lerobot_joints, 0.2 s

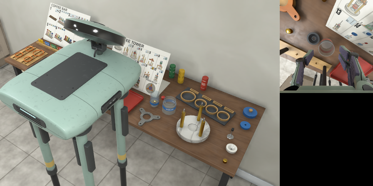R joints -104 96 81 113 -100 -96 140, 531 327 115, 0 0 -100, 50 -86 0, 76. Torso joints 606. Base. Camera -608 -697 1253, 63 40 -66, 55 -83 2
{"j1.pos": -104.0, "j2.pos": 96.3, "j3.pos": 81.1, "j4.pos": 112.9, "j5.pos": -99.6, "j6.pos": -95.9, "j7.pos": 139.8, "grip.pos": 63, "t1.pos": 605.5, "forward.pos": 0.0, "left.pos": 0.0, "turn_left.pos": 0.0}

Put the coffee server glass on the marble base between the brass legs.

{"j1.pos": -104.0, "j2.pos": 96.1, "j3.pos": 81.3, "j4.pos": 113.0, "j5.pos": -99.2, "j6.pos": -95.7, "j7.pos": 139.8, "grip.pos": 63, "t1.pos": 605.5, "forward.pos": 0.0, "left.pos": 0.0, "turn_left.pos": 0.0}
